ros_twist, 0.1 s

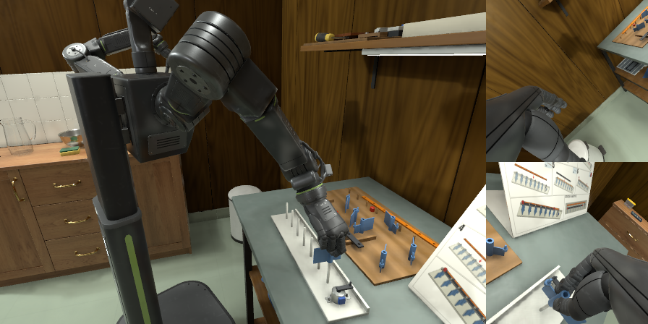R 224 -566 909, 15 7 -99, -12 -99 -9, 6, tips 12 27 105, 19 43 106, 5 47 105, -8 34 53, -18 34 47. L 291 359 1231, 0 0 -100, -90 43 0, 81, tips 13 10 103, 18 -89 104, 3 -90 105, -11 -90 102, -24 -88 86. Camera -208 -868 1310, 52 77 -36, 82 -58 -4

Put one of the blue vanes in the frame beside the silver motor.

right_twist: {linear: {x: -0.001, y: -0.003, z: -0.020}, angular: {x: 0.00, y: 0.00, z: 0.00}}
right_gripper: {position: 0.000}
right_thumb: {thumb_x: 0.000, thumb_y: 0.000, thumb_z: 0.000}
right_index: {index_x: 0.000, index_y: 0.000, index_z: 0.000}
right_middle: {middle_x: 0.000, middle_y: 0.000, middle_z: 0.000}
right_ring: {ring_x: 0.000, ring_y: 0.000, ring_z: 0.000}
right_little: {little_x: 0.000, little_y: 0.000, little_z: 0.000}
left_twist: {linear: {x: 0.000, y: 0.000, z: 0.000}, angular: {x: 0.00, y: 0.00, z: 0.00}}
left_gripper: {position: 0.081}
left_thumb: {thumb_x: 0.000, thumb_y: 0.000, thumb_z: 0.000}
left_index: {index_x: 0.000, index_y: 0.000, index_z: 0.000}
left_middle: {middle_x: 0.000, middle_y: 0.000, middle_z: 0.000}
left_ring: {ring_x: 0.000, ring_y: 0.000, ring_z: 0.000}
left_little: {little_x: 0.000, little_y: 0.000, little_z: 0.000}
